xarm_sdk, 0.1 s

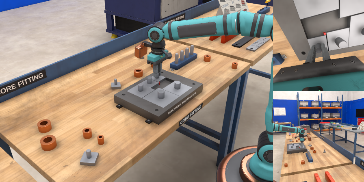R 647 176 926, 0 0 -100, 1 100 0, 20. Camera -150 1231 1619, 57 -64 -51, -75 -66 -2
arm.set_servo_cartesian([647.2, 175.9, 926.1, 179.8, -0.1, 179.4])
arm.set_gripper_position(155)

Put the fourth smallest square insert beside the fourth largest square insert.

arm.set_servo_cartesian([647.3, 175.9, 923.9, 179.8, 0.0, 179.4])
arm.set_gripper_position(9)
